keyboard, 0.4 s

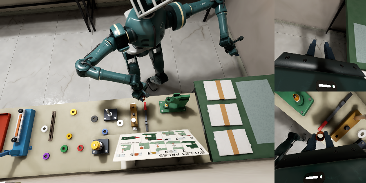R -6 1024 391, 22 97 -14, -54 0 -84, 27. L 745 1075 782, 73 68 3, 4 0 -100, 28. Base. Camera 1159, -4 92 39, 100 5 0

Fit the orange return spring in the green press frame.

R> d71 r43 s13 q6 x5
